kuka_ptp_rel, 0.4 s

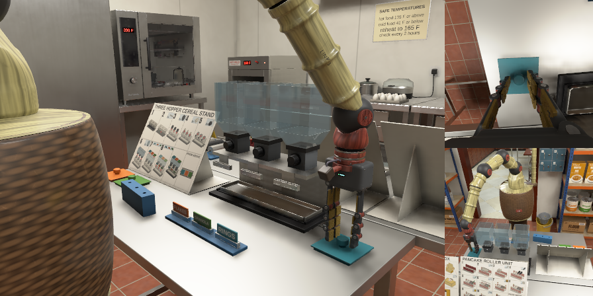R joints 40 52 40 52 0 36 -22, 552 -432 42, 0 1 -100, 31 95 0, 42. Torso joints 394. Base. Camera -208 -598 435, 81 53 -24, 54 -84 -2

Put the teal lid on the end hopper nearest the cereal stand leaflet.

PTP_REL {A1 -0.03, A2 0.02, A3 1.33, A4 -1.59, A5 0.00, A6 0.31, A7 0.03}
